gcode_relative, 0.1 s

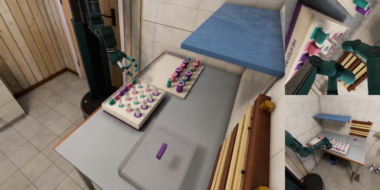R 569 42 957, 70 41 -58, 50 29 81, 42, tips 0 30 106, 25 15 152, -26 15 152. Base. Camera 1219 -283 1468, -62 39 -68, 50 87 4

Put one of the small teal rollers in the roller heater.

G91 G1 X0.0 Y0.0 Z0.0 A0.0 B0.0 C0.0 S42.6
M100 (base) 6.2 0.0 0.6
